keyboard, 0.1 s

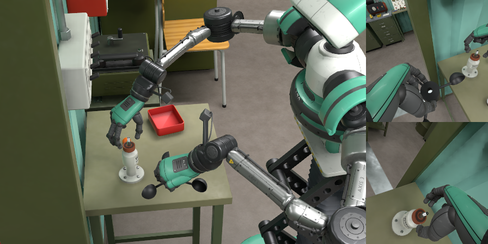R -169 1031 1233, -2 100 0, -81 -2 -59, 51, tips 15 14 124, 24 80 125, 6 80 125, -10 40 66, -21 39 60. L -30 967 1002, -4 91 42, 99 -1 13, 25, tips 15 -20 124, 15 -75 125, 6 -45 63, -10 -43 56, -22 -42 51. Base. Camera 1176, 0 62 79, 100 0 0

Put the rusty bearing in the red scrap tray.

R> f5 x6 thumb 0 4 0 index 0 -4 0 middle 0 -4 0 L> x15 thumb -1 8 3 index -1 -8 4 middle 0 -1 -1 ring 0 0 -1
